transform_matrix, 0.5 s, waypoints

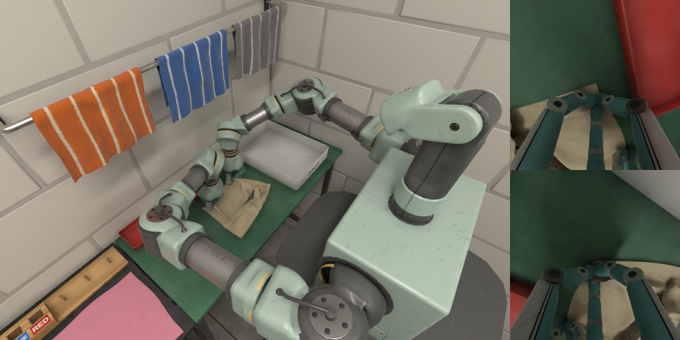R 588 -130 832, 6 0 -100, -100 2 -6, 0, tips 0 -7 142, 8 2 143, -8 4 142. L 571 9 831, 17 3 -98, 97 19 17, 1, tips 0 10 145, 8 -1 142, -6 -1 142. Base. Camera 49 362 1625, 45 -53 -72, -78 -62 -3
right matrix: -0.017 -0.998 0.059 0.588 -1.000 0.017 -0.003 -0.130 0.002 -0.059 -0.998 0.832; gripper: 0.000; thumb: 0.000 -0.007 0.142; index: 0.008 0.002 0.143; middle: -0.008 0.004 0.142
left matrix: -0.190 0.967 0.171 0.571 0.982 0.188 0.027 0.009 -0.006 0.173 -0.985 0.831; gripper: 0.001; thumb: 0.000 0.010 0.145; index: 0.008 -0.001 0.142; middle: -0.006 -0.001 0.142
base: 0.000 0.000 0.000

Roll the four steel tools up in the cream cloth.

right matrix: -0.016 -0.996 0.087 0.588 -1.000 0.016 0.000 -0.130 -0.001 -0.087 -0.996 0.850; gripper: 0.027; thumb: 0.000 0.015 0.127; index: -0.023 -0.013 0.115; middle: 0.021 -0.012 0.117
left matrix: -0.188 0.967 0.169 0.572 0.982 0.186 0.026 0.009 -0.006 0.171 -0.985 0.844; gripper: 0.031; thumb: 0.000 -0.016 0.127; index: -0.023 0.014 0.115; middle: 0.023 0.014 0.118
